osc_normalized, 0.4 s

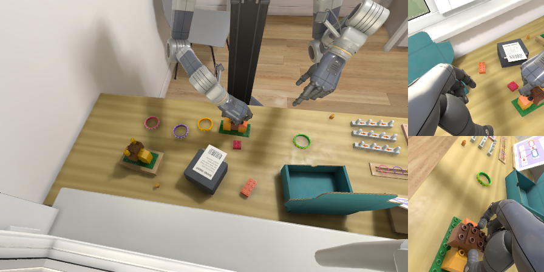R 401 -6 839, -3 0 -100, 14 99 0, 23, tips 15 20 107, 17 72 108, 6 45 63, -10 43 57, -22 42 52. L 390 177 1003, -7 -40 -92, -99 17 0, 48, tips 15 -4 124, 15 -90 126, 6 -44 74, -10 -40 66, -21 -39 60. Base. Camera 869 -10 1521, -48 -14 -87, -16 98 -7

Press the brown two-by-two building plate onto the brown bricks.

[0.001, -0.003, 0.066, 0.000, 0.000, 0.000, 0.52, 0.000, 0.000, 0.000, 0.000, 0.000, 0.000, 0.000, -0.008, 0.060, 0.001, -0.003, 0.040, -0.001, -0.010, 0.026, 0.000, 0.000, 0.000, 0.000, 0.000, 0.000, 0.00, 0.000, 0.000, 0.000, 0.000, 0.000, 0.000, 0.000, 0.000, 0.000, 0.000, 0.000, 0.000, 0.000, 0.000, 0.000, 0.000, 0.000, 0.000]
